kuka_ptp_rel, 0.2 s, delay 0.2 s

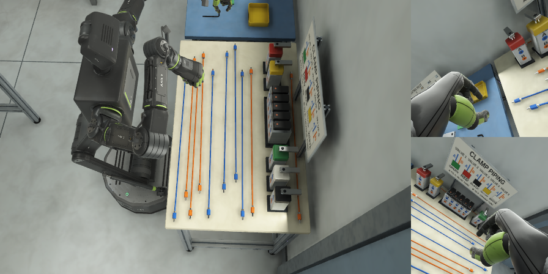R joints 133 27 -78 110 100 -102 84, 357 -48 473, 0 0 -100, 100 0 0, 13, tips 15 27 125, 15 67 125, 6 44 75, -10 40 66, -22 39 60. L joints 15 78 5 107 63 -77 25, 460 492 258, 7 8 -99, -98 -19 -8, 14, tips 15 -26 125, 15 -66 125, 6 -44 75, -10 -40 66, -21 -39 59. Torso joints 452. Base. Camera 448 -786 1607, -3 42 -91, 100 4 -1

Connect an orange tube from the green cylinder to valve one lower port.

R: PTP_REL {A1 0.08, A2 -0.03, A3 0.05, A4 -0.08, A5 0.07, A6 -0.06, A7 -0.04}
L: PTP_REL {A1 4.19, A2 -8.76, A3 -7.25, A4 -3.21, A5 -13.15, A6 -2.52, A7 -2.59}
L: GRIP(13.2)
